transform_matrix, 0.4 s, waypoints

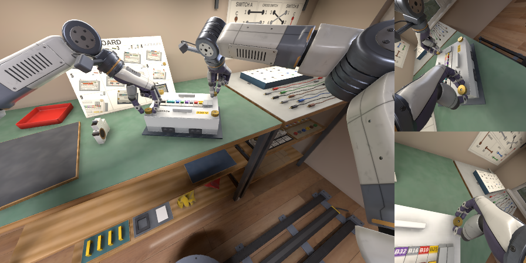R 660 -93 96, 0 0 -100, 89 -46 0, 25, tips 14 26 124, 25 65 126, 6 67 125, -10 43 56, -22 42 51. L 534 154 95, -1 1 -100, -24 97 1, 25, tips 15 -26 124, 24 -67 125, 6 -66 126, -10 -42 56, -22 -42 51. Base. Head -2 41. Camera 133 -3 337, 75 -3 -66, -4 -100 0
right matrix: 0.461 0.888 -0.002 0.660 0.888 -0.461 -0.002 -0.093 -0.003 -0.001 -1.000 0.096; gripper: 0.025; thumb: 0.014 0.026 0.124; index: 0.025 0.065 0.126; middle: 0.006 0.067 0.125; ring: -0.010 0.043 0.056; little: -0.022 0.042 0.051
left matrix: -0.972 -0.237 -0.006 0.534 -0.237 0.971 0.011 0.154 0.003 0.013 -1.000 0.095; gripper: 0.025; thumb: 0.015 -0.026 0.124; index: 0.024 -0.067 0.125; middle: 0.006 -0.066 0.126; ring: -0.010 -0.042 0.056; little: -0.022 -0.042 0.051
base: 0.000 0.000 0.000
head: -0.036 0.720

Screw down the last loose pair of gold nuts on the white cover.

right matrix: -0.372 0.928 -0.001 0.660 0.928 0.372 0.000 -0.093 0.000 -0.001 -1.000 0.096; gripper: 0.028; index: 0.024 0.068 0.126; middle: 0.006 0.068 0.126; ring: -0.010 0.041 0.064; little: -0.021 0.039 0.057
left matrix: -0.458 -0.889 -0.005 0.534 -0.889 0.458 0.003 0.154 -0.001 0.006 -1.000 0.096; gripper: 0.026; middle: 0.006 -0.068 0.126; ring: -0.010 -0.041 0.058; little: -0.021 -0.041 0.051
